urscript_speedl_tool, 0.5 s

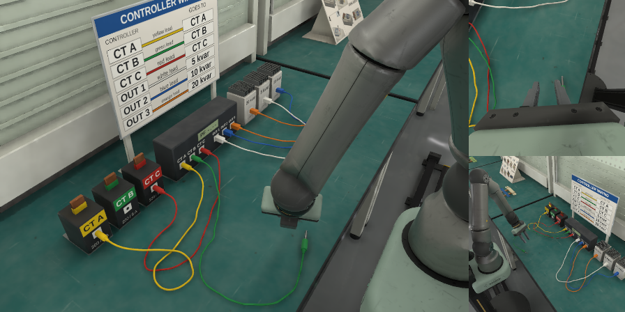R 122 589 537, 11 85 52, 98 1 -22, 30. Base. Camera 684, 0 62 78, 100 0 0

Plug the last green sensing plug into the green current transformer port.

speedl(in_tool([-0.070, 0.071, 0.040, -0.19, 0.00, 0.31]), a=5)
rq_move(185)
set_base([0.000, 0.000, 0.000])
